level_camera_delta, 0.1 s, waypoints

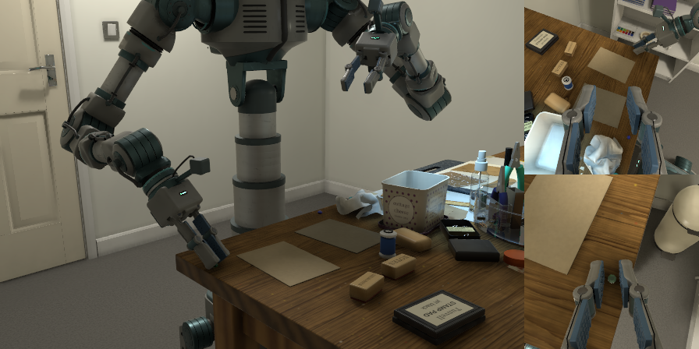R -86 336 783, 59 72 -35, -51 0 -86, 16. L 182 81 999, -46 55 -70, -86 -7 50, 34. Camera 358, -1 25 97, 100 2 0

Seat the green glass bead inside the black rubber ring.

R500503500500499499500 L501500500500499500500
